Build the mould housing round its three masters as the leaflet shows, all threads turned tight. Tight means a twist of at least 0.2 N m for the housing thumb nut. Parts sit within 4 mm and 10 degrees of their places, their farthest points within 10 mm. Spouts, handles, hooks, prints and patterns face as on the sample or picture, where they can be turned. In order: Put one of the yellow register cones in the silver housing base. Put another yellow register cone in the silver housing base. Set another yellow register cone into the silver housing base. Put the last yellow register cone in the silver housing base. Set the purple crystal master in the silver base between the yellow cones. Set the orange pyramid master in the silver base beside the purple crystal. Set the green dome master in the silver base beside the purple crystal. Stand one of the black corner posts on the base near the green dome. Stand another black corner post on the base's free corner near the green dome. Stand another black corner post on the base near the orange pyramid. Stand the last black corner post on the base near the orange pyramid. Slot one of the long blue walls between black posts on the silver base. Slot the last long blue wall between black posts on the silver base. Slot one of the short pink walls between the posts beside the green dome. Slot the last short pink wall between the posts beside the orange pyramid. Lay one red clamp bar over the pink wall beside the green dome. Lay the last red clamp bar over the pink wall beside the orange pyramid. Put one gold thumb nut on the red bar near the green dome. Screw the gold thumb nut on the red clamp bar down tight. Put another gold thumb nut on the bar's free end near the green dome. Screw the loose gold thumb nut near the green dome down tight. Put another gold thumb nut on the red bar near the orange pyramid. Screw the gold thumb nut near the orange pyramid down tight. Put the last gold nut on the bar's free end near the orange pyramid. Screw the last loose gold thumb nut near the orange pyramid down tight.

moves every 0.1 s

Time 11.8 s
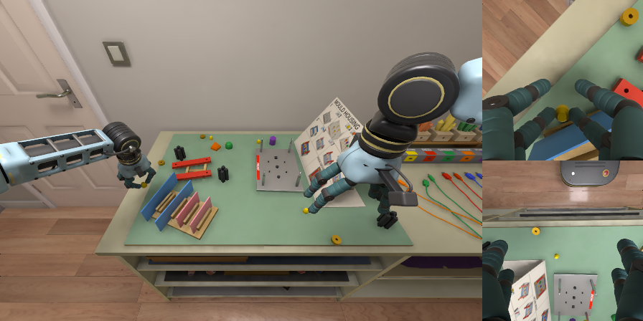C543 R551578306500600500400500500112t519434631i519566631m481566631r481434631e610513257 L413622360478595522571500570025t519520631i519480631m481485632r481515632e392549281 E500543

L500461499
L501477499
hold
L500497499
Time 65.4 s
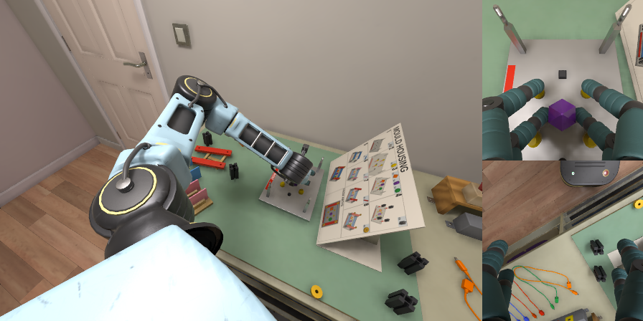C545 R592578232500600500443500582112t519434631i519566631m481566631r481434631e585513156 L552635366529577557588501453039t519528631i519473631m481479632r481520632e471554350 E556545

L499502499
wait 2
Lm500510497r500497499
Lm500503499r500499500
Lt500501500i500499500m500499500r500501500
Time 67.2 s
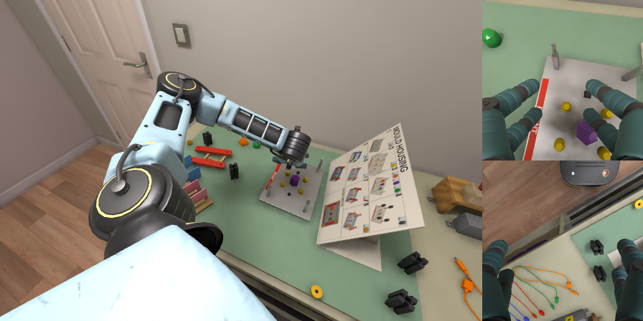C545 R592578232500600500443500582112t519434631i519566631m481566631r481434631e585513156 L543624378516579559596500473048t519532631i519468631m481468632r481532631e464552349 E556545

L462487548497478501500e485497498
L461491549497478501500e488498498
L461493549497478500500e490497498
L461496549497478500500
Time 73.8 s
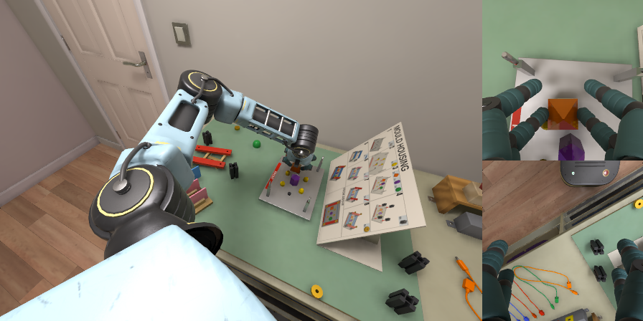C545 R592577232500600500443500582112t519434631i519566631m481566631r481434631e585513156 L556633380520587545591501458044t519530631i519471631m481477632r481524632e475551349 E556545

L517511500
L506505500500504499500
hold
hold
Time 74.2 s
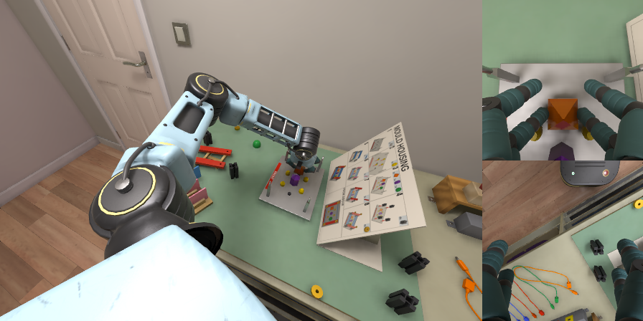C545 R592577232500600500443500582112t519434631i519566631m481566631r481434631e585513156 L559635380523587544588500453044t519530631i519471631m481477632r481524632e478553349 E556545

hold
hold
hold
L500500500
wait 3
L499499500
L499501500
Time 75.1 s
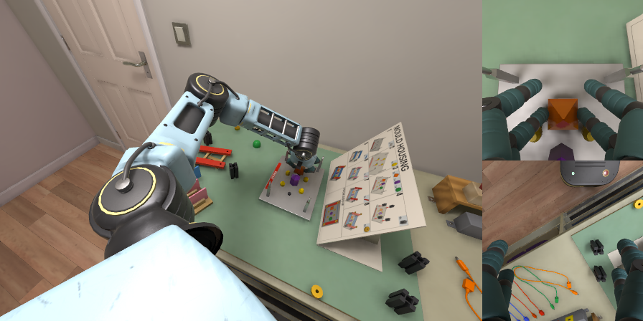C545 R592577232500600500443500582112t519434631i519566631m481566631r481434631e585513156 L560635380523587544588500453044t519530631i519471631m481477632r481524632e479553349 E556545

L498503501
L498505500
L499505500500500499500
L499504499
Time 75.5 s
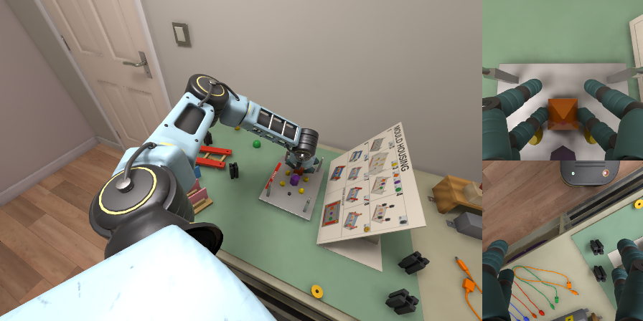C545 R592577232500600500443500582112t519434631i519566631m481566631r481434631e585513156 L559637380524587544588500453044t519530631i519471631m481477632r481524632e479553349 E556545

L499503499
L499502499
hold
hold
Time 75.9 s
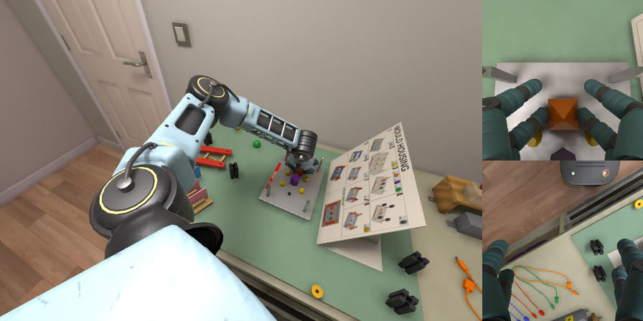C545 R592577232500600500443500582112t519434631i519566631m481566631r481434631e585513156 L559638380524587544588499453044t519530631i519471631m481476632r481524632e479554349 E556545

hold
Lm500503499r500496499
Lm500501500r500499500
Lt500501500i500499500m500499500r500501500
Lt500504500i500496500m500497500r500503500
Lt500504500m500496500r500504500
Lt500501500i500498500
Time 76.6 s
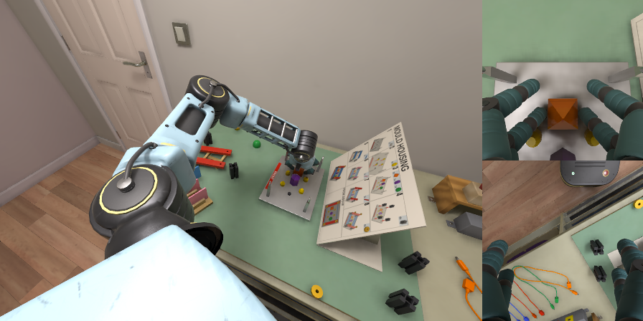C545 R592577232500600500443500582112t519434631i519566631m481566631r481434631e585513156 L559638380524587544588499453050t519533631i519468631m481473632r481528632e479554349 E556545

Lm500492499r500507499
Lm500494499
Lr500504499
hold
L499497499
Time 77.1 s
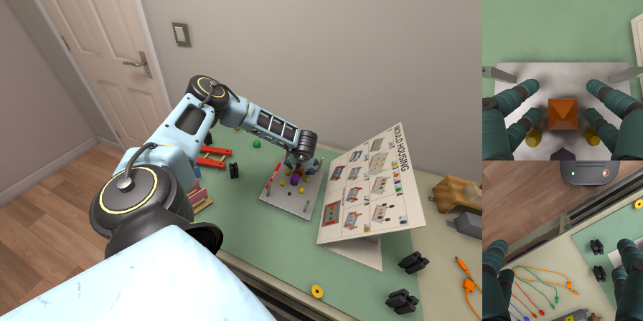C545 R592577232500600500443500582112t519434631i519566631m481566631r481434631e585513156 L559638380524587544588499453049t519533631i519468631m481467631r481533631e479554349 E556545

L499488500500499500500r500499500
L499475501501497500500
L495459504502493499500
L490448509502490499500m500501500
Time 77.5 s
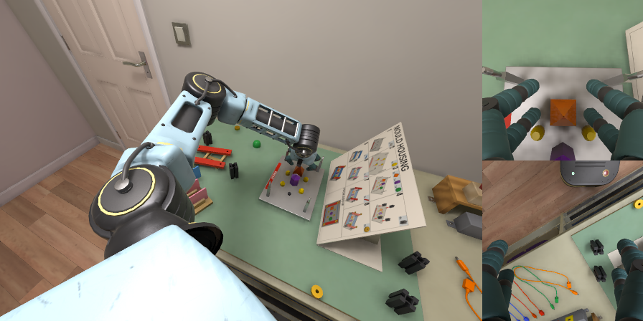C545 R592577232500600500443500582112t519434631i519566631m481566631r481434631e585513156 L559633381523586545589500455049t519533631i519468631m481467631r481533631e476552349 E556545

L483445517503488499500
L476448526503487499500e479483499
L469457534504487499500
L464465539504487500500
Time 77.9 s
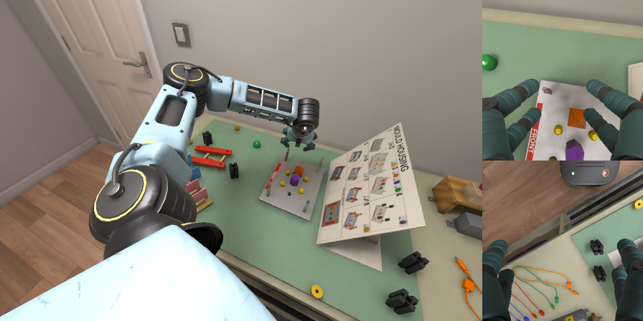C545 R592577232500600500443500582112t519434631i519566631m481566631r481434631e585513156 L553615388518584551595499468049t519533631i519468631m481467631r481532631e469546349 E556545

L460477543504487500500
L458486545504487500500
L457496546504487500500
L457505546504487500500
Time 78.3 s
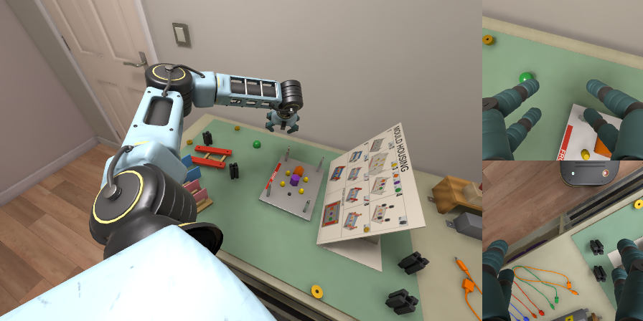C545 R592577232500600500443500582112t519434631i519566631m481566631r481434631e585513156 L537607406509582557599500485049t519533631i519468631m481467631r481532631e461547348 E556545

L459516544504487500500
L462526541505487500500
L468539534505487500500e511507502
L475547526504487500500e518510503
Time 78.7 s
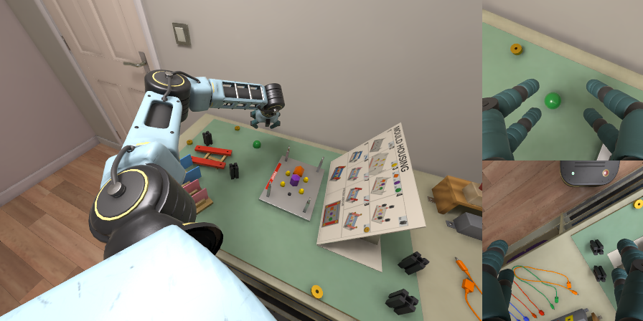C545 R592577232500600500443500582112t519434631i519566631m481566631r481434631e585513156 L523616421499579561600500501049t519533631i519468631m481467631r481532631e460551349 E556545

L484545516504490501500e520513503
Re501501501 L492537507503492501500e518517502
L497523501
hold
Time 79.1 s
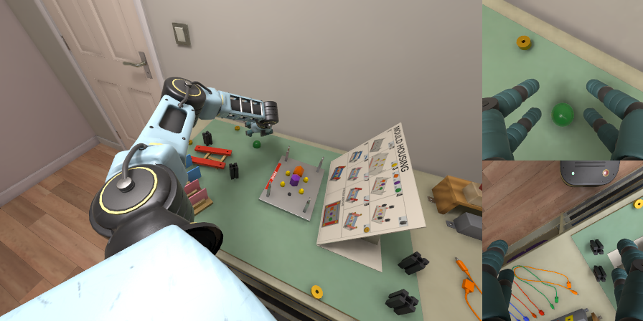C545 R592577232500600500443500582112t519434631i519566631m481566631r481434631e585513155 L518629425491577563599501512049t519533631i519468631m481467631r481532631e466555349 E556545

hold
hold
hold
hold
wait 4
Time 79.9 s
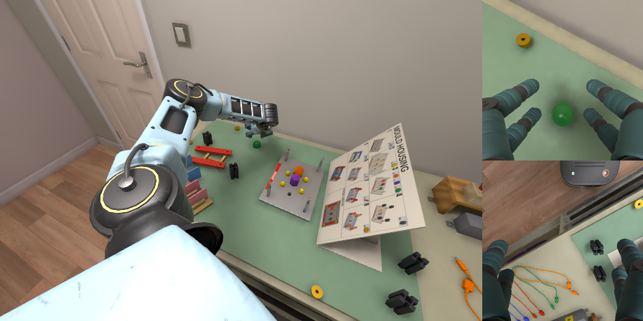C545 R592577232500600500443500582112t519434631i519566631m481566631r481434631e585513156 L518630425492577563599501512049t519533631i519468631m481467631r481532631e466556349 E556545

L500507499t500498500i500504500m500504500r500496500
L500515499501500499500t500493499i500510499m500511498r500489498
L500522499t500497499i500504499m500505499r500495499
L500523500t500501500i500498500m500498500r500502500
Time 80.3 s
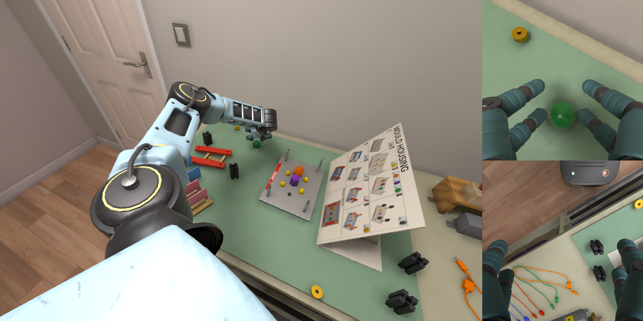C545 R592577232500600500443500582112t519434631i519566631m481566631r481434631e585513156 L518636426492576564599500512039t519528630i519473630m481474630r481526630e468557349 E556545

L500520499
L500515499
L499510498
L500506498
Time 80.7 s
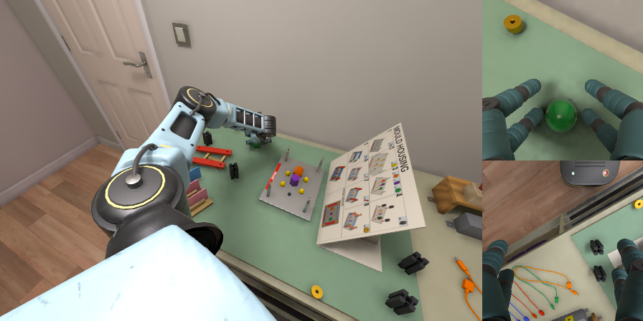C545 R592577232500600500443500582112t519434631i519566631m481566631r481434631e585513156 L519642426492576564599500512046t519531631i519469631m481470631r481530631e471560349 E556545

hold
hold
hold
Lm500508500r500492500
hold
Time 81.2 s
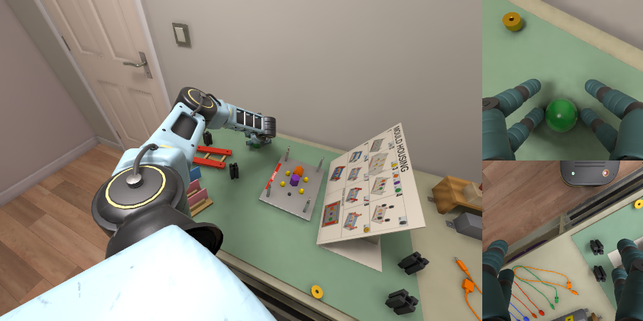C545 R592577232500600500443500582112t519434631i519566631m481566631r481434631e585513156 L519642425492576564599500512046t519531631i519469631m481473631r481527631e471561349 E556545

Lm500508500r500492500
L499499499m500507500r500493500
Lm500508499r500491499
Lm500509499r500490499
Lm500510498r500489497
Lm500512498r500487497
Lm500513497
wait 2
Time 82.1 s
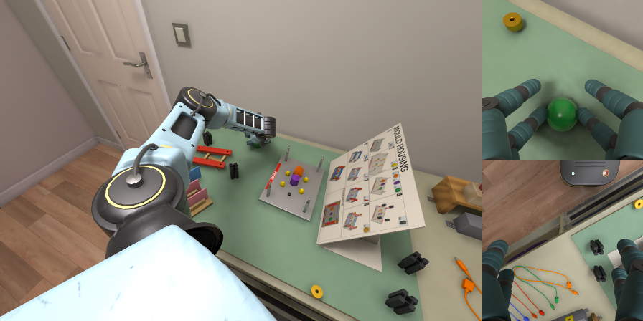C545 R592577232500600500443500582112t519434631i519566631m481566631r481434631e585513156 L518642426492576564599500512046t519531631i519469631m481475632r481524632e471561349 E556545

L500487498500501500500
L501474494500502500500
L506462483500504500500
L510457469500507500500
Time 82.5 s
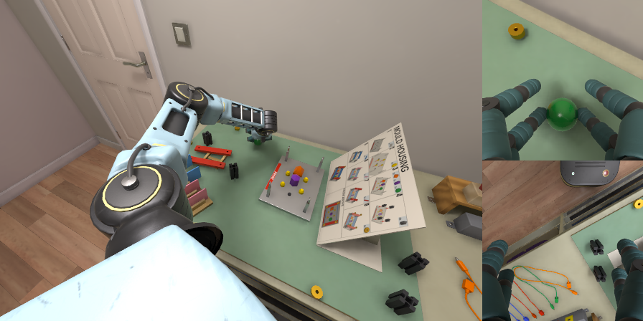C545 R592577231500600500443500582112t519434631i519566631m481566631r481434631e585513155 L520633422494577564600500509046t519531631i519469631m481475632r481524632e466557349 E556545

L515461456500508500500
L518468448500508500500
L520477443500508500500
L521484441500509500500e492495497
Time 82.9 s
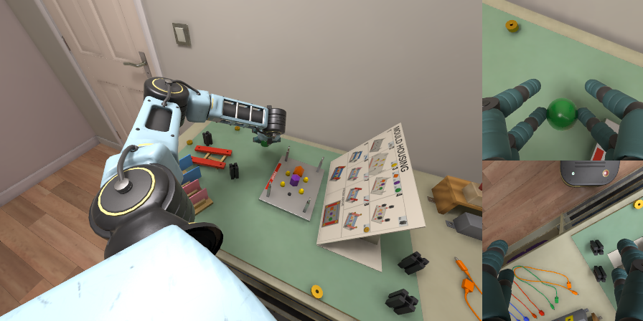C545 R592577232500600500443500582112t519434631i519566631m481566631r481434631e585513156 L526623404501576565600500499046t519531631i519469631m481475632r481524632e457554348 E556545

L522489439500509500500e499493499
L522493438500509500500e505495501
L522498438499508500500
L521502438499508500500
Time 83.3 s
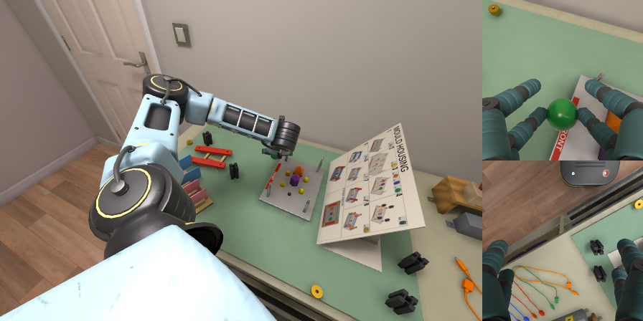C545 R592577232500600500443500582112t519434631i519566631m481566631r481434631e585513156 L534620383508576564599499488046t519531631i519469631m481475632r481524632e457553348 E556545

L521507438499508501500
L521512439499509501500
L520520442500509500500
L518527447500509500500e536506502
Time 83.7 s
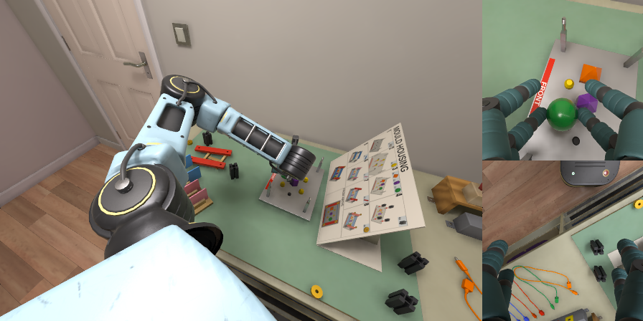C545 R592577232500600500443500582112t519434631i519566631m481566631r481434631e585513156 L541624365514576563598500479046t519531631i519469631m481475632r481524632e466553349 E556545

L513530460499507500500
L508528475499505500500
L503519488499503500500
hold
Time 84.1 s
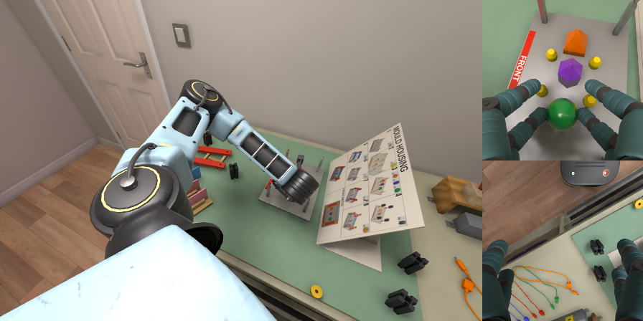C545 R592578232500600500443500582112t519434631i519566631m481566631r481434631e585513156 L545635354518576562596500472046t519531631i519469631m481475632r481524632e475556350 E556545

hold
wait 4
L499499500
hold
hold
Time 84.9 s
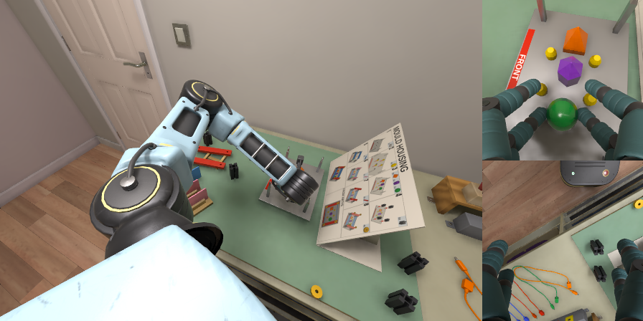C545 R592578232500600500443500582112t519434631i519566631m481566631r481434631e585513156 L545635354518577562596500472046t519531631i519469631m481475632r481524632e475557350 E556545

hold
L499501500
L499503500
L499505499500501499500
L499505499
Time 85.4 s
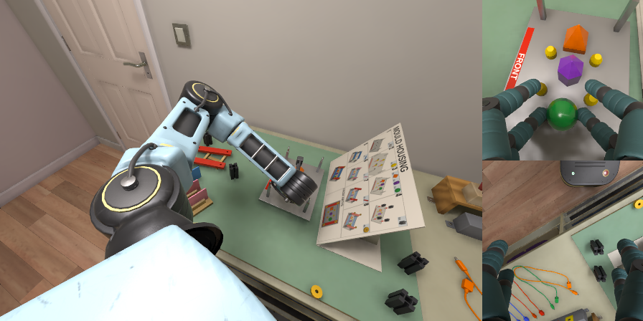C545 R592578232500600500443500582112t519434631i519566631m481566631r481434631e585513156 L545636354519577561596500471046t519531631i519469631m481475632r481524632e475557350 E556545

L499505499
L499504499
L499504499
L499504500
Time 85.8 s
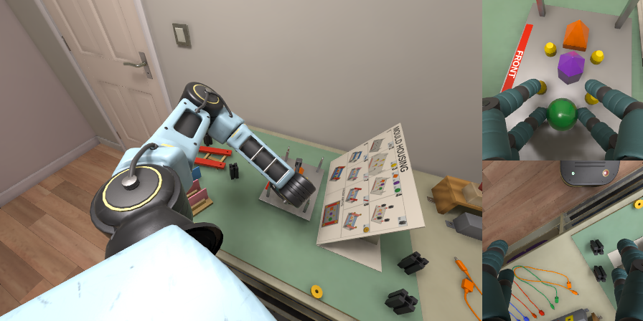C545 R592578232500600500443500582112t519434631i519566631m481566631r481434631e585513156 L545638354519577561596499471046t519531631i519469631m481475632r481524632e475558350 E556545

L500503500
L500502500
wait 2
Lm500503499r500497499
Lm500501500r500499500
Lt500501500i500499500m500499500r500501500
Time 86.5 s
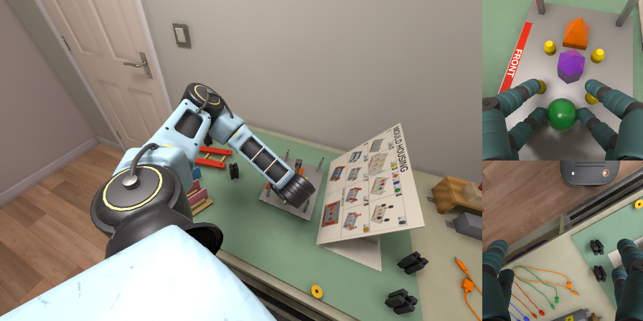C545 R592578232500600500443500582112t519434631i519566631m481566631r481434631e585513156 L545639354519577561596499471046t519531631i519469631m481474632r481525632e475558350 E556545

Lt500504500i500496500m500497500r500503500
Lt500504500m500496500r500504500
Lt500501500i500499500
Lm500493499r500508499
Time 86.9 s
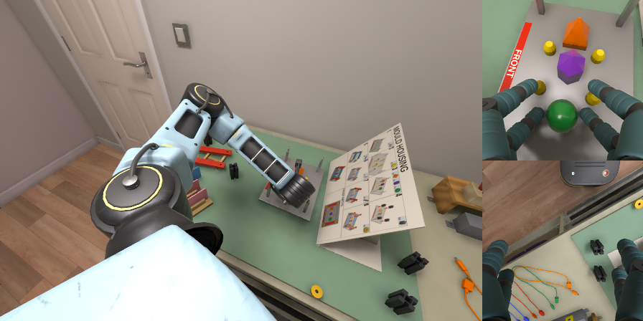C545 R592578232500600500443500582112t519434631i519566631m481566631r481434631e585513156 L545639354519577561596499471052t519534631i519467631m481470632r481529632e475558349 E556545

Lm500495499r500506499
R501500498 L499497499i500500501m500497499
R510501493500502500500 L499486499
R521503487500504500500 L499472499500501500500
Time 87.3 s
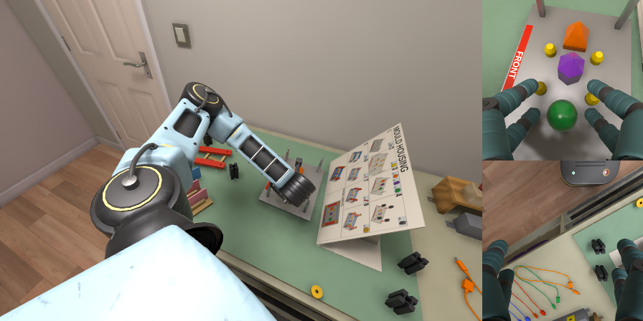C545 R594578230500600500444500583112t519434631i519566631m481566631r481434631e585513155 L545636354519577561596499471051t519533631i519467631m481466631r481534631e475558349 E556545

R533505481500507500500 L500456499499503501500
R541506477500508500500 L500443499499504501500
R545507475500509499500 L500436498499505501500e477477499
R547508474500510499500 L500434498499505501500
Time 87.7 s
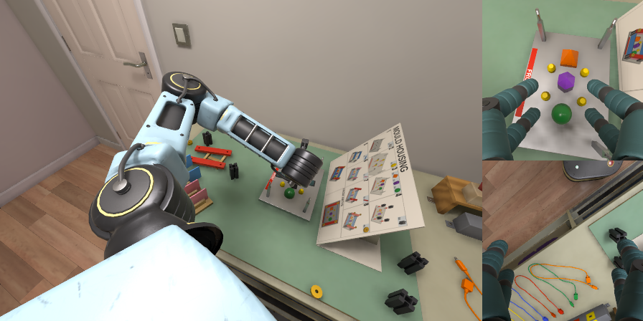C545 R609580223499600500453499588112t519434631i519566631m481566631r481434631e586519150 L545617353522578559594500466051t519533631i519467632m481466631r481534631e467552350 E556545

R547508474500510499500 L501434498499505501500r500499500
R545509475499509499500 L502434497499505501500
R537509479499508499500 L503434496499505501500
R528508484499506499500 L503435494498505501500
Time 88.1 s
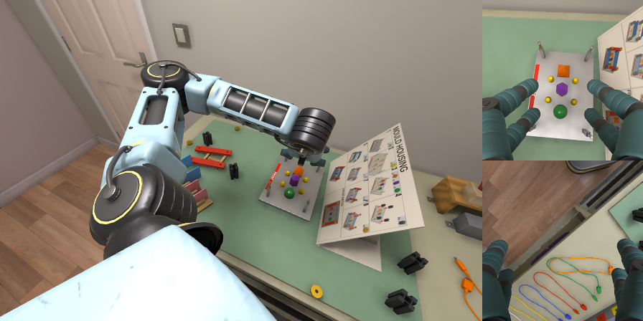C545 R624584215499600500463499593112t519434631i519566631m481566631r481434631e588524148 L546593352525579556592500460051t519533631i519467632m481466631r481533631e461546349 E556545

R516505490 L506436490498505501500e503479497
L509440484499505501500e512474496
R501500498500501499500 L518456471499505501500
L527474459499505501500
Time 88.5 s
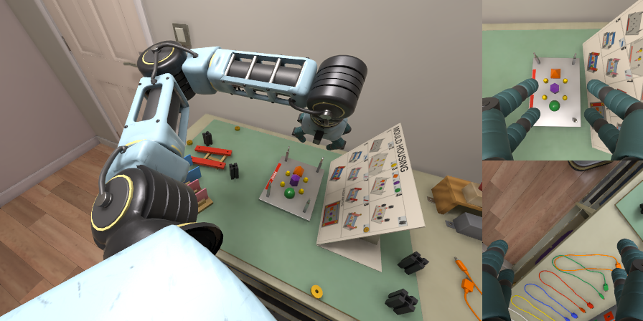C545 R627584213500600500465500594112t519434631i519566631m481566631r481434631e588524148 L551574345527580553589500454051t519533631i519467632m481466631r481533631e465537347 E556545

L533490450499505501500
L535497446498505500500
L535500445498505500500
L535500445498506500500e553483481
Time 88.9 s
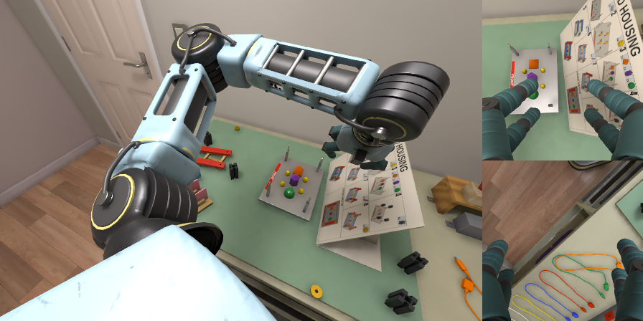C545 R627585213500600500465500594112t519434631i519566631m481566631r481434631e588524148 L564573326529581550586500449051t519533631i519467632m481466631r481533631e483530344 E556545

L535500445498506501500
L535500446498506500500
R499500500 L535500446498505500500
L535500446498505500500
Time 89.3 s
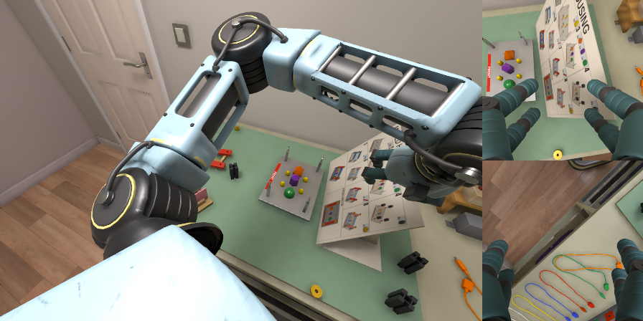C545 R627584213500600500465500594112t519434631i519566631m481566631r481434631e588524148 L575573309531583547583501444051t519533631i519467632m481466631r481533631e502525335 E556545

L535500446498506500500
L535500446499506500500
L535500446499506500500
L534503447498506500500
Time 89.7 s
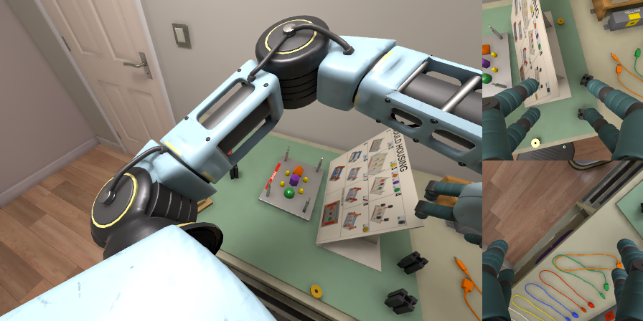C545 R627585213500600500465500594112t519434631i519566631m481566631r481434631e588524148 L588573290533584544579501439051t519533631i519467632m481466631r481533631e518525322 E556545

L529518455498506500500
L522535466498506500500
L514551479498506500500
L508560488498506500500
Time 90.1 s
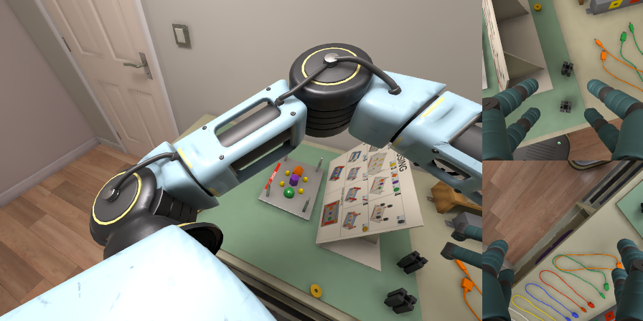C545 R627585214500600500465500594112t519434631i519566631m481566631r481434631e588524148 L598586276535585539574501433051t519533631i519467632m481466631r481533631e527530312 E556545

L504564494498506500500
L502565496499505500500
L501565498499505501500
L500563499499505501500
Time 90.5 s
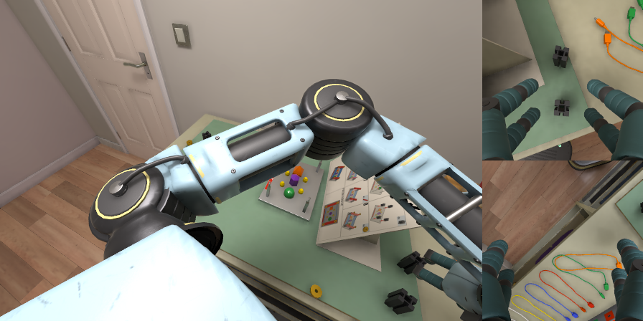C545 R627585214500600500465500594112t519434631i519566631m481566631r481434631e588524148 L599606274536586537571501429051t519533631i519467632m481466631r481533631e531541310 E556545

L499554500499505501500e505524498
L498541501499504500500
L497524501
hold
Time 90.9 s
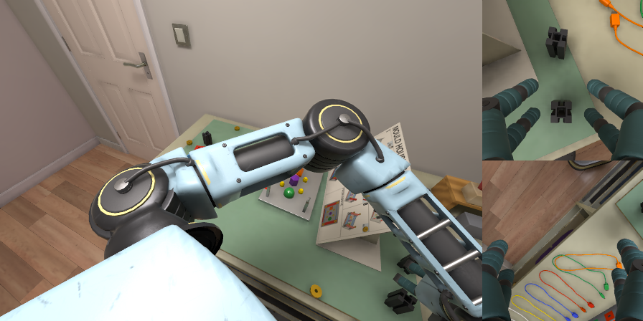C545 R627585214500600500465500594112t519434631i519566631m481566631r481434631e588524148 L599623273537587534567501426051t519533631i519467632m481466631r481533631e533548310 E556545

hold
L499500501
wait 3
R497498500 L498499501
hold
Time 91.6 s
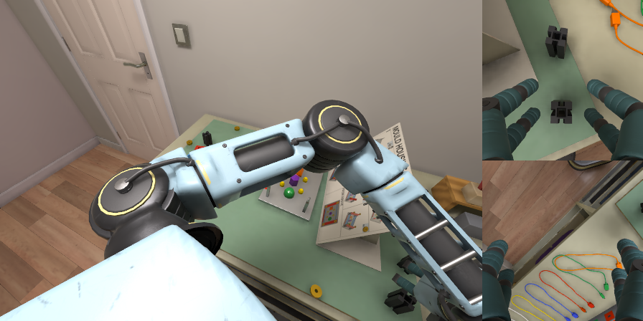C545 R627585214500600500465500594112t519434631i519566631m481566631r481434631e588524148 L599623274537587534567501426051t519533631i519467632m481466631r481533631e533548310 E556545

R497498501 L498499501
hold
hold
hold
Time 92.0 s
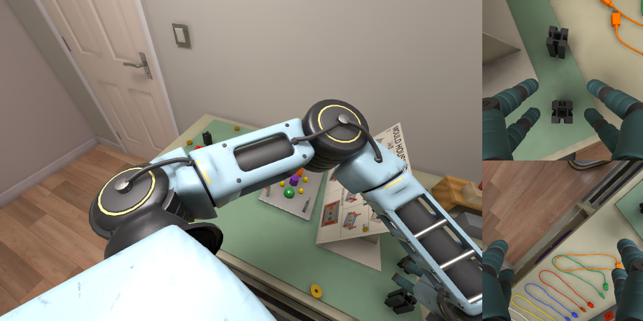C545 R627584214500600500465500594112t519434631i519566631m481566631r481434631e588524148 L599623274537587534567501426051t519533631i519467632m481466631r481533631e533548310 E556545

L498507500499501500500t500495500i500505499m500505500r500495500
L497514500
L497520500m500505500r500495500
L498520500500501500500t500497500i500506499m500506499r500494499
